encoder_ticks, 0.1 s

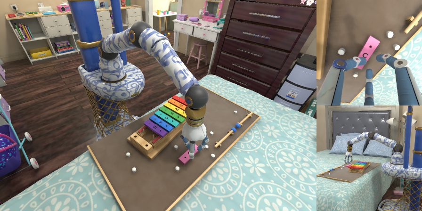R joints -1 60 -7 58 8 54 -6, 706 -19 61, 14 0 -99, 99 0 14, 32, tips 0 -16 143, 24 14 147, -24 14 147. Torso joints 416. Base. Camera 872 -377 597, -56 53 -64, 68 74 1
2032,2729,1971,2714,2137,2663,1981,32,0,-16,143,24,14,147,-24,14,147,416,0,0,2048

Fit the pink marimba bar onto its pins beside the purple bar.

2037,2808,1967,2561,2131,2807,2000,62,0,-39,147,35,20,147,-34,20,147,417,0,0,2048
